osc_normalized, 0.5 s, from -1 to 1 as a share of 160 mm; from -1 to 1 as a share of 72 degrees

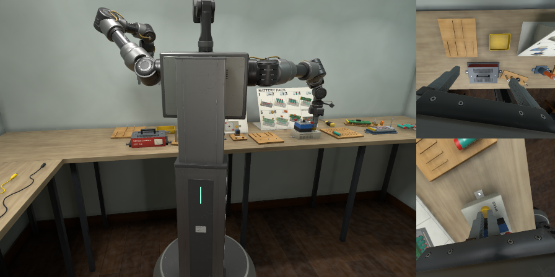R 534 -650 876, 0 0 -100, -99 -10 0, 10. L 455 378 1139, 0 0 -100, 0 -100 0, 110. Base. Camera -1122 -106 1356, 94 8 -34, 8 -100 0

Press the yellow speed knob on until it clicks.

[-0.001, 0.002, -0.047, 0.000, 0.000, 0.000, 0.82, 0.000, 0.000, 0.000, 0.000, 0.000, 0.000, -1.00, 0.000, 0.000, 0.000]
